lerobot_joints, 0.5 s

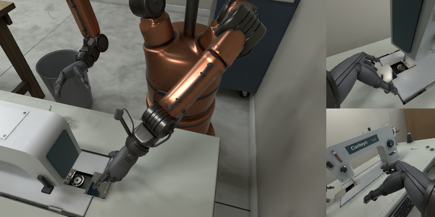R joints 30 30 -10 144 -29 -75 65, 439 -311 111, 80 50 -33, 53 -85 0, 81, tips 13 -10 103, 18 89 104, 3 90 105, -11 90 102. L joints -6 68 14 71 -29 2 41, 656 -114 57, -1 -64 -77, -100 1 0, 60, tips 13 11 103, 13 -87 105, 5 -37 63, -8 -34 56. Torso joints 18. Camera 882 100 626, -64 -15 -75, -25 97 2
{"right_j1.pos": 30.4, "right_j2.pos": 30.4, "right_j3.pos": -9.8, "right_j4.pos": 144.1, "right_j5.pos": -28.8, "right_j6.pos": -75.2, "right_j7.pos": 65.2, "right_grip.pos": 100, "right_thumb_x.pos": 12.5, "right_thumb_y.pos": -10.3, "right_thumb_z.pos": 103.3, "right_index_x.pos": 17.8, "right_index_y.pos": 89.0, "right_index_z.pos": 104.3, "right_middle_x.pos": 3.3, "right_middle_y.pos": 89.6, "right_middle_z.pos": 105.3, "right_ring_x.pos": -10.6, "right_ring_y.pos": 89.9, "right_ring_z.pos": 102.2, "left_j1.pos": -6.2, "left_j2.pos": 67.8, "left_j3.pos": 13.7, "left_j4.pos": 70.9, "left_j5.pos": -28.6, "left_j6.pos": 2.4, "left_j7.pos": 40.9, "left_grip.pos": 74, "left_thumb_x.pos": 12.9, "left_thumb_y.pos": 10.6, "left_thumb_z.pos": 103.1, "left_index_x.pos": 12.9, "left_index_y.pos": -86.8, "left_index_z.pos": 104.6, "left_middle_x.pos": 5.0, "left_middle_y.pos": -36.8, "left_middle_z.pos": 62.6, "left_ring_x.pos": -8.5, "left_ring_y.pos": -34.2, "left_ring_z.pos": 56.1, "t1.pos": 18.4}

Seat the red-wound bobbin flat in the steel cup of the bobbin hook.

{"done": true}
